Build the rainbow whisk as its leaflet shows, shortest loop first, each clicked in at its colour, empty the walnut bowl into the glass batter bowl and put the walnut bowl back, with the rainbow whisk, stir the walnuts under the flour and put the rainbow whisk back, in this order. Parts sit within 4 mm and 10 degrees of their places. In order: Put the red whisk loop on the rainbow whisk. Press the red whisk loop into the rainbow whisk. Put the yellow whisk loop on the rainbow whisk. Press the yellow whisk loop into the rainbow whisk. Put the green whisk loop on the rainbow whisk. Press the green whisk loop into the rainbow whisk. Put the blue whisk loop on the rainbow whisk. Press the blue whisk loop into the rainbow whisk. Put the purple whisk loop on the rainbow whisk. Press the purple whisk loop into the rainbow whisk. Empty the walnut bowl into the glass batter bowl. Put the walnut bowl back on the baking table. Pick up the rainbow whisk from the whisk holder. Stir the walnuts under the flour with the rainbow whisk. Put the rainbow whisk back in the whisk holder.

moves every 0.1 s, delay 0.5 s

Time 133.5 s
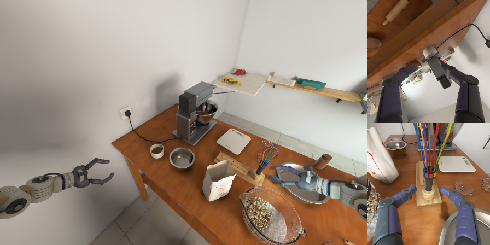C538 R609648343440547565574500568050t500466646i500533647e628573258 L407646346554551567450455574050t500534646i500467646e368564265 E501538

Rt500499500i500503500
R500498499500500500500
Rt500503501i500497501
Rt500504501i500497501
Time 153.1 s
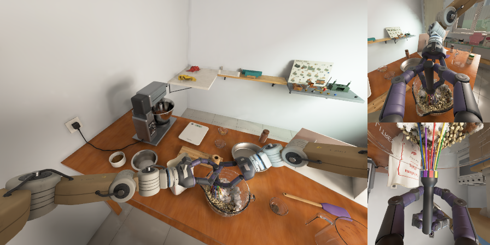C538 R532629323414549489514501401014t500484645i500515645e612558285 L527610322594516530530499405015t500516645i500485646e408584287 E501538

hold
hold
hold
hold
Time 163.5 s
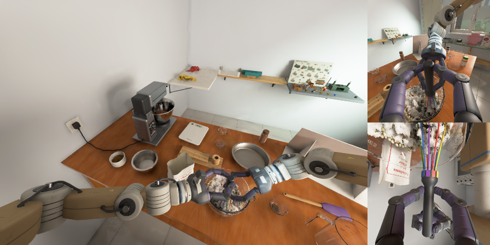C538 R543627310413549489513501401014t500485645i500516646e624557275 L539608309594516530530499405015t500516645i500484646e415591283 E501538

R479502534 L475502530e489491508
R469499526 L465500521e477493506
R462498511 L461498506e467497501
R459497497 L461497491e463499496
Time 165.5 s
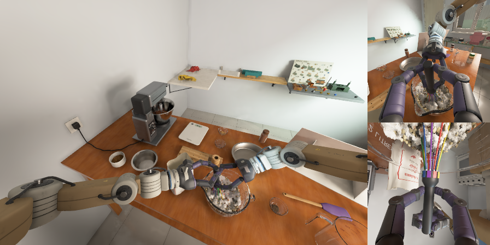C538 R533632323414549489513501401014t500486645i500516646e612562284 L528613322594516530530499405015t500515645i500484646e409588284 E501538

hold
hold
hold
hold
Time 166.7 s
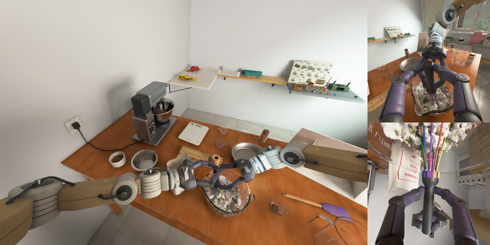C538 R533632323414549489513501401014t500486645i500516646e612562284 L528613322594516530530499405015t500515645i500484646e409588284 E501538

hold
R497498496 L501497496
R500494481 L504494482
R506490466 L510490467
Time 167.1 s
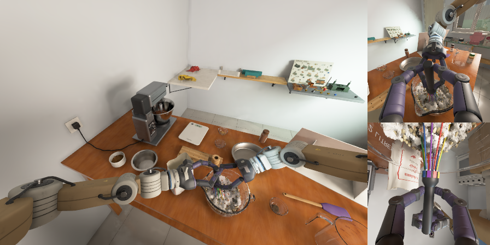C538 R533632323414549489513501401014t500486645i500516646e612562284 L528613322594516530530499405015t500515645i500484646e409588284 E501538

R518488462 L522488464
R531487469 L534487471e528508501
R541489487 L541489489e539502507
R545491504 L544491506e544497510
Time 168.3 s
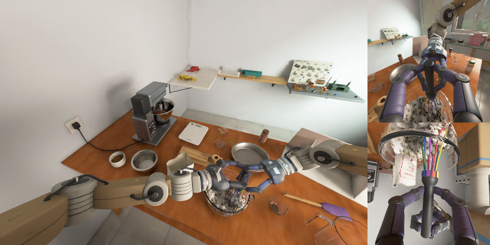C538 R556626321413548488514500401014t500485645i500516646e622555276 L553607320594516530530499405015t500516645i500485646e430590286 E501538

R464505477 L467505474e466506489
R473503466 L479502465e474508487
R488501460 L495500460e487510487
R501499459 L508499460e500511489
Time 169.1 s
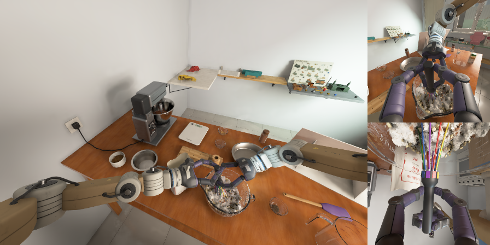C538 R535633323414549489513501401014t500485645i500515645e611563284 L529614322594516530531499405015t500516645i500485646e412589284 E501538

R535491518 L532491521e536491512
R528489531 L523489533e530486515
R512487541 L507488541e516482516
R496487544 L491488542e503482516
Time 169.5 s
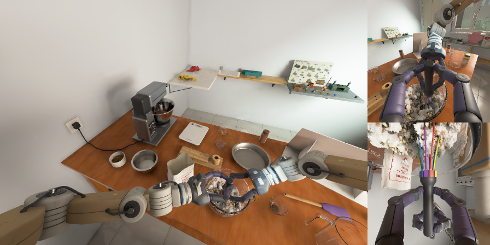C538 R543632312413549489513502401014t500483646i500514645e622562275 L540613310594516530530499405015t500517646i500486645e416594281 E501538

R478488539 L473489536e486485512
R464491529 L460492525e472489508
R455495511 L454496507e462495500
R453500493 L454501489e458501493
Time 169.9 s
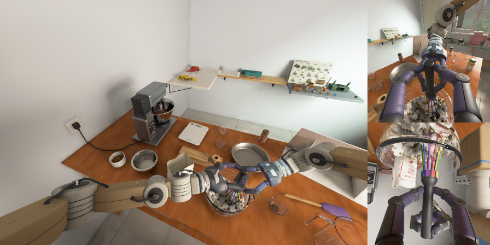C538 R555629321413548488514501401014t500484645i500515645e621558277 L552610321594516530530499405015t500516646i500485645e430591285 E501538

R462504474 L465504472e463507487
R475507462 L478507460e473511484
R492509457 L496509456e489515483
R507510457 L511510457e504517485
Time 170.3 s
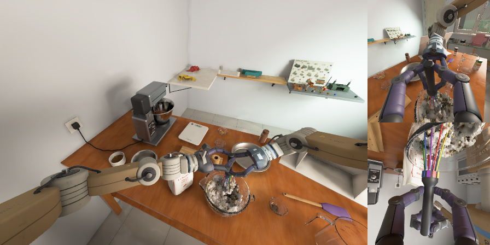C538 R545626334414549487514500401014t500485645i500515645e608558287 L541607334594516530531498405015t500516646i500485645e426585289 E501538

R522509464 L525509466e520516491
R532507475 L534507477e531514496
R538505490 L538505493e538508501
R540503504 L537503507e540501505
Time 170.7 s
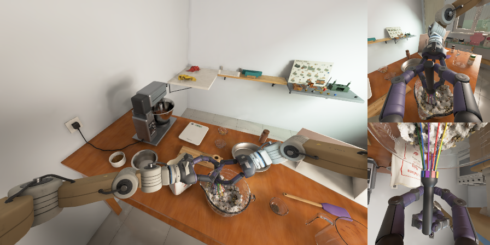C538 R533629323414549488514501401014t500484645i500515645e612561284 L528609322594516530530499405015t500516646i500485645e410588284 E501538

R534501519 L529501521e535494509
R526500531 L519500531t500469483i500541473e528490511
R511497538 L503498537e515487513
R497495541 L490496539e503486513
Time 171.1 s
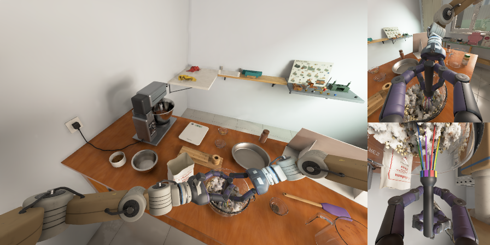C538 R543632312413549489513502401014t500484646i500515645e622562275 L540613310594516529530499405015t500517646i500486645e416594280 E501538

R481492536 L475492533e488487512
R469489527 L465490522e475489509
R460486513 L458487507e464492504
R456486498 L457486493e458495498
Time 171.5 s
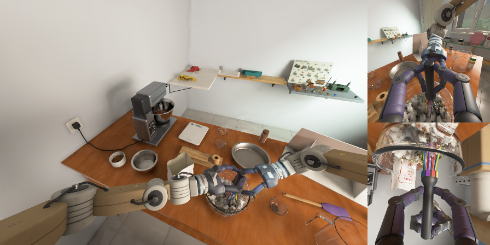C538 R553633320413548488514501401015t500484646i500515646e619561278 L551614320594516530530499405015t500516646i500485646e430593283 E501538

R461486479 L463486476e459499492
R469488468i500458472 L473488466e466502489
R482491475 L486492474e481501492
R492495488
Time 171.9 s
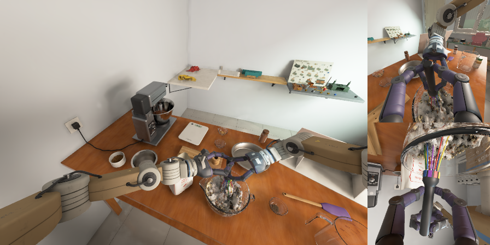C538 R545631332414549487514499401014t500486645i500516646e607561287 L541612333594516530531498405015t500515645i500484646e426588287 E501538

R497498498
hold
L499499499
hold
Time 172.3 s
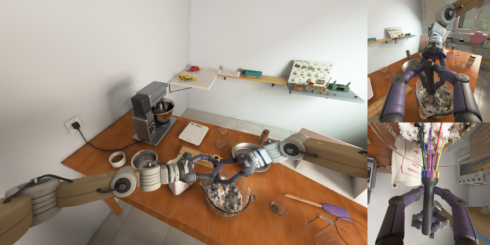C538 R532626324414549489514501401014t500485645i500516646e612561284 L527607323594516530531499405015t500515645i500485646e409588284 E501538

R498497496 L500498495
R503497481 L505498481
R510498465 L511498465
R523500461 L524501462
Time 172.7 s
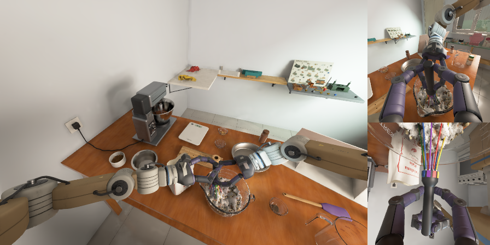C538 R531626323414549489513500401014t500485645i500516646e613562283 L527607322594516530530499405015t500516645i500485646e407588283 E501538

R535503471 L536503472e532514497
R542507490 L543508491e542509503
R542510508 L541510509e544503506
R534511524 L531511526e538496508
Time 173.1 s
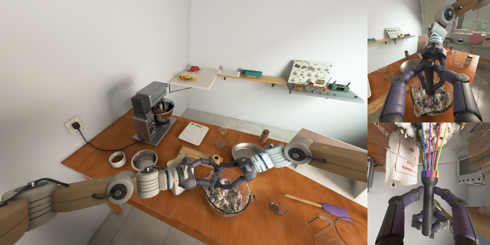C538 R533626318414549489513501401014t500485645i500515646e615562281 L528607317594516530530499405015t500516645i500485646e408589282 E501538

R521509534 L517510534e527491509
R504507536 L498508535e511490509
R488504531 L482505529e494492508
R477502512 L472502508e480498502
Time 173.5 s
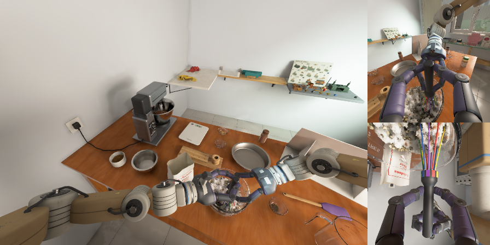C538 R547628311413549489513501401014t500485645i500515646e625560272 L544609310594516530530499405015t500516645i500485646e419595281 E501538

R471499492 L469500488e470503495
R469497479 L470498476e468505491
R468497478 L470497475e468503491
R469495495 L472496494e474496497
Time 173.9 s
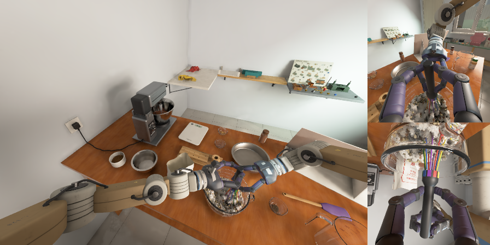C538 R552633323413548487514500401014t500485645i500516646e617562280 L549613323594516530530499405015t500515645i500484646e430592284 E501538

R472494516 L477494516e484490505
R485491532 L490491532e500487513
R501489538 L506488537e517486518
R520487533 L524486530e531488518
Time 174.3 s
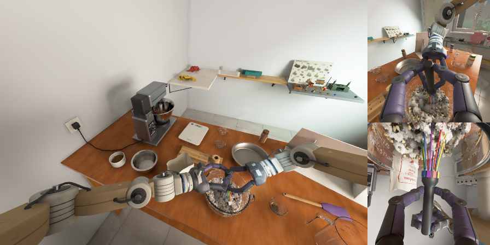C538 R542633319414549488513500401014t500485645i500516645e616564280 L537614319594516530531499405015t500515645i500485646e419593282 E501538

R534485523 L536486519e539490515
R542487505 L542487501e540494508
R544488489 L542489485e537499502
R534493471 L532494468e523506495
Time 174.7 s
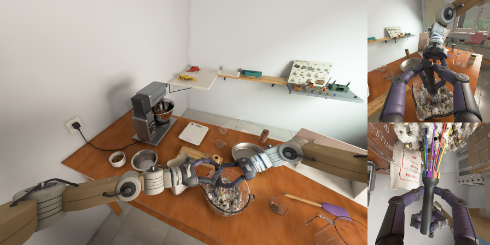C538 R536631326414549488514500401014t500485645i500516645e611564284 L531612327594516530531498405015t500515645i500484646e412590283 E501538

R522497459 L518498457e509512490
R502501454 L497502454e491516487
R485505457 L480506458e477516485
R469508467 L465509469e466513486
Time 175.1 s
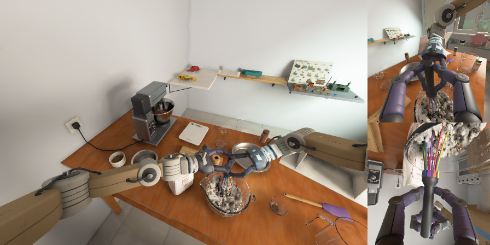C538 R549627332413548488514500401014t500485645i500516645e608560287 L546608332594516529530498405015t500516645i500485646e427587288 E501538

R460509482 L458510484e462506489
R457510498 L456510502e463499494
R459508513 L461509516e469493500
R467506526 L471506528e482489506
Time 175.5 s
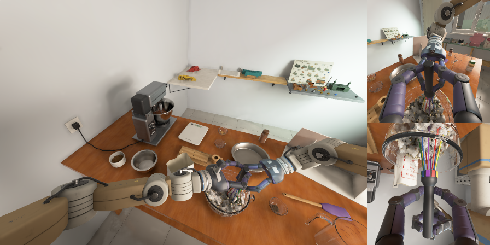C538 R554627317413549489513501401014t500485645i500515645e622558276 L551608315594516530530499405015t500516645i500485646e430591285 E501538

R478503535 L483503535e495487511
R494501539i500459474 L499500537e512489514
R507499538 L513499535e525491516
R521497530 L526497526e535493514
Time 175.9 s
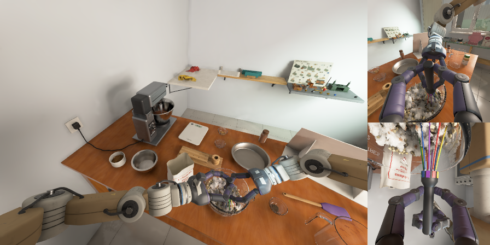C538 R540631313414549489513501401014t500485645i500515645e622563274 L535612312594516530531499405015t500516645i500485646e415595280 E501538

R532495521 L535496515e539495510
R538493506 L539494500e538498506
R538492491 L536492486e531501501
R533489476 L528490472e519504496
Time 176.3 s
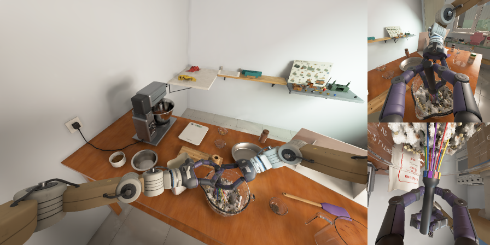C538 R536633326414549487514499401014t500486645i500517645e610565284 L531614326594516530531498405015t500515645i500484646e412590283 E501538

R523487465i500457472 L517488463e507507493
R507486457 L500487457e491509492
R490487455 L484488457e478510492
R472489464e516497482 L468490466e466507492
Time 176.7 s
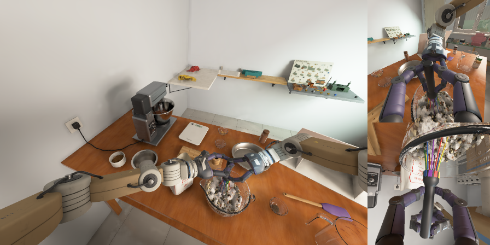C538 R548632330413548488514500401014t500486645i500517646e607563287 L546613330594516529530498405015t500515645i500484646e427588287 E501538

R460492477 L457493480e459502493
R453496496 L452497499e457494496
R454500513 L455501516e462489500
R466504530 L468505531e477487505
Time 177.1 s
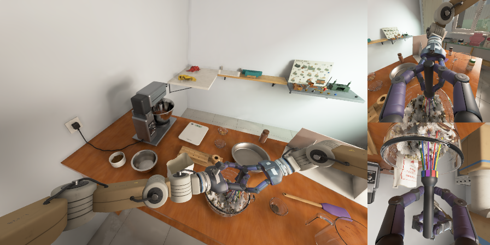C538 R554628317413549489513502401014t500485645i500516645e621559276 L551609315594516530530499405015t500516645i500485646e430591284 E501538

R478507539 L481507539e492487509
R488505529 L492505528e501491508
R494500513 L497501511
hold
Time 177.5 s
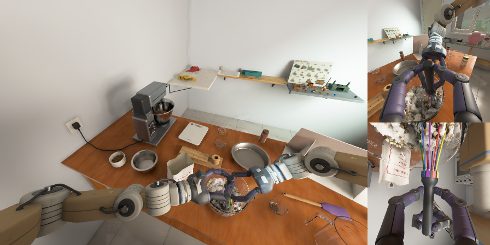C538 R539626311414549489513501401014t500485645i500516645e624559273 L535607310594516530531499405015t500515645i500484646e414593282 E501538

hold
hold
hold
hold
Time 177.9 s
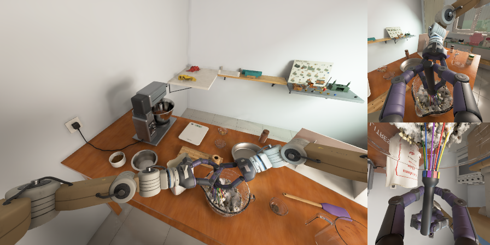C538 R532629322414549488514499401014t500485645i500516645e613562282 L528610322594516530530498405015t500515645i500484646e409588283 E501538

hold
hold
hold
hold
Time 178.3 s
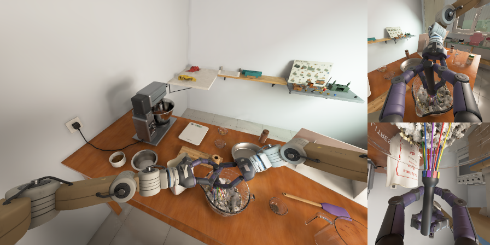C538 R532629323414549488514500401014t500485645i500516645e613563283 L528610322594516530531498405015t500515645i500484646e408588284 E501538

hold
hold
hold
hold
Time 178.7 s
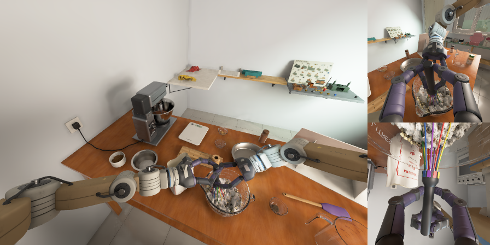C538 R532629323414549488514500401014t500485645i500516645e612563283 L528610322594516530531498405015t500515645i500484646e409588284 E501538

hold
hold
hold
hold
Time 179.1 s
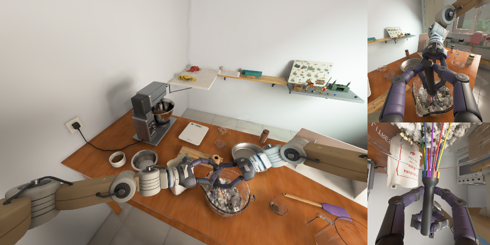C538 R532629323414549488514500401014t500485645i500516645e613563283 L528610322594516530531498405015t500515645i500484646e409588284 E501538

hold
hold
hold
hold
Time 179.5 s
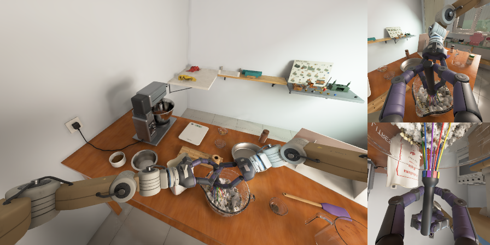C538 R532629323414549488514500401014t500485645i500516645e612563283 L528610322594516530531498405015t500515645i500484646e409588284 E501538

hold
hold
hold
hold
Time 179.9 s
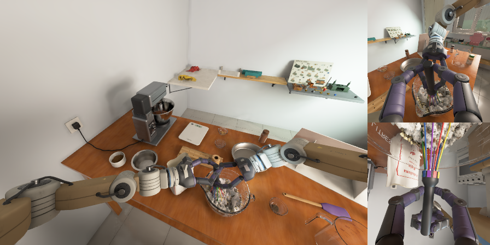C538 R532629323414549488514500401014t500485645i500516645e613563283 L528610322594516530531498405015t500515645i500484646e409588284 E501538

R506503516 L508503514
R517507530 L519507528
R528508529 L530508526
R536506518 L537507514
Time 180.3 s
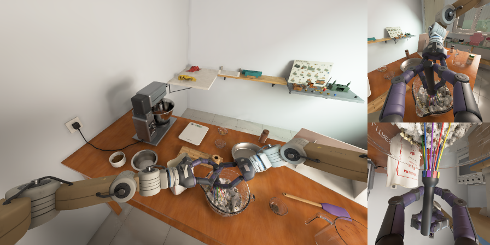C538 R532629323414549488514500401014t500485645i500516645e613563283 L528610322594516530531498405015t500515645i500484646e409588284 E501538

R539503501 L538504497e538502502
R538500487 L534501482e530503498
R530499474 L524500470t500471484i500543471e516507494
R520498465 L513499463e505511491
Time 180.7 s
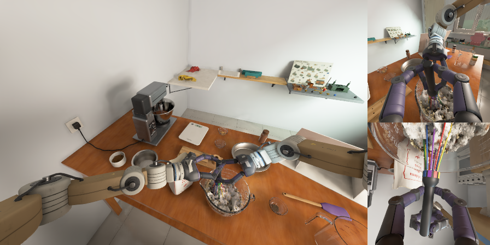C538 R537631330413548488514500401014t500485645i500516645e608563287 L533612330594516530530498405015t500515645i500484646e415588286 E501538

R503497461 L496498461500499500500e489511490
R489495461 L481496464
R475492468t500530483i500459473 L468493472
R464490478 L461491482
